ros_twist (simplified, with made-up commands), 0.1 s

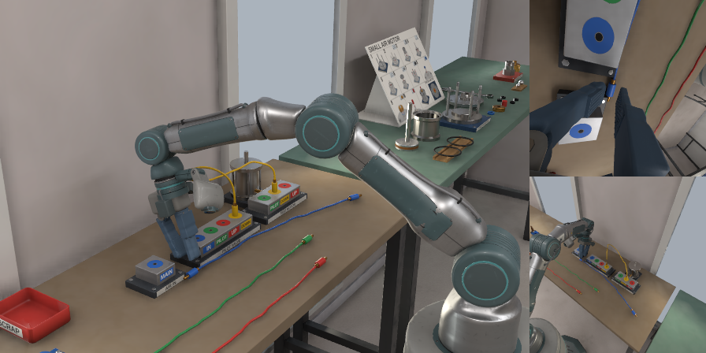R 643 -29 903, -32 14 -94, -88 34 35, 21. Camera 169 1268 1664, 21 -90 -39, -97 -23 0

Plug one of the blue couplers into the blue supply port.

twist: {linear: {x: -0.018, y: 0.012, z: -0.078}, angular: {x: 0.00, y: 0.00, z: 0.00}}
gripper: {position: 0.021}
